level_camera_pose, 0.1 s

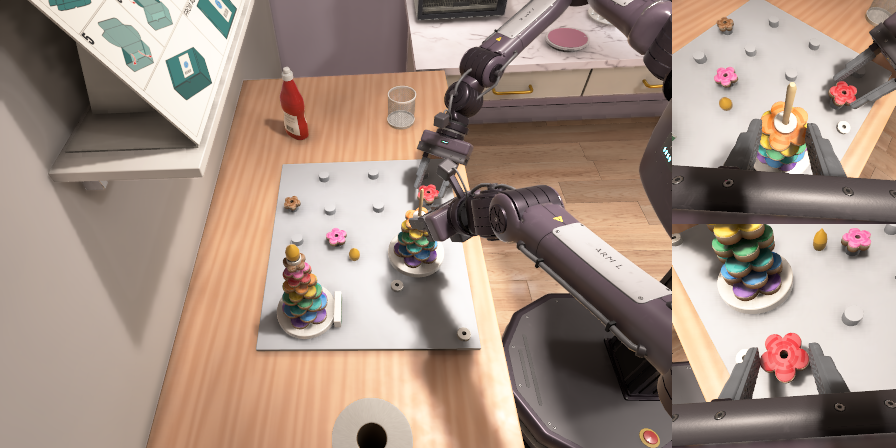R 158 789 745, -38 71 -60, -85 0 53, 49. L 123 695 582, -38 71 60, 85 0 53, 44. Camera 856, -6 77 64, 100 7 0
R540697436462571440415500553049 L531674395462571560585500553044

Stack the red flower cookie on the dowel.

R539686433459571442418500557045 L535675386460571558582500557044
